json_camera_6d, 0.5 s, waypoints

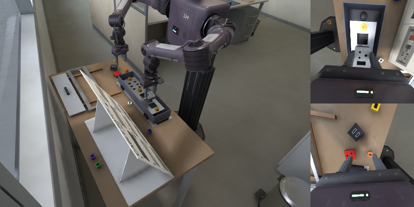R -242 -295 1367, -6 72 69, 68 -47 56, 62. L -30 -55 1112, -5 73 68, -85 32 -41, 44. Base. Camera 830, 6 -73 -69
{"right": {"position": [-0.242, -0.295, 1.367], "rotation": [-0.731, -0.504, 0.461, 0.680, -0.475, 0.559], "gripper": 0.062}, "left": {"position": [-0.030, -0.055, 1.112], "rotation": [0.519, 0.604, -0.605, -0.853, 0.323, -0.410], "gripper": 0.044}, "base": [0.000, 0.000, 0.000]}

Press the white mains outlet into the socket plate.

{"right": {"position": [-0.241, -0.295, 1.366], "rotation": [-0.731, -0.504, 0.460, 0.680, -0.475, 0.559], "gripper": 0.062}, "left": {"position": [-0.040, -0.055, 1.135], "rotation": [0.545, 0.598, -0.588, -0.836, 0.342, -0.428], "gripper": 0.034}, "base": [0.000, 0.000, 0.000]}
